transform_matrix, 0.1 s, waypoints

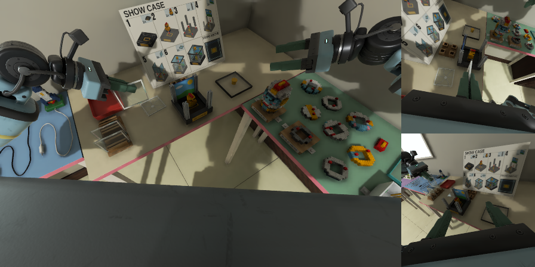R 608 -199 251, 33 85 -41, 93 -36 0, 80. L 518 229 198, 42 -63 -66, -82 -58 3, 2. Base. Head 3 60. Camera 184 4 525, 50 3 -87, 5 -100 0
right matrix: 0.144 0.933 0.329 0.608 0.381 -0.359 0.852 -0.199 0.913 0.003 -0.407 0.251; gripper: 0.080
left matrix: 0.398 -0.817 0.418 0.518 -0.525 -0.576 -0.626 0.229 0.752 0.029 -0.658 0.198; gripper: 0.002
base: 0.000 0.000 0.000
head: 0.052 1.049

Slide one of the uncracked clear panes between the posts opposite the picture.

right matrix: 0.149 0.931 0.332 0.608 0.379 -0.364 0.851 -0.199 0.913 0.000 -0.407 0.251
left matrix: 0.388 -0.821 0.419 0.530 -0.503 -0.570 -0.650 0.179 0.772 0.041 -0.634 0.199; gripper: 0.000
head: 0.054 1.048
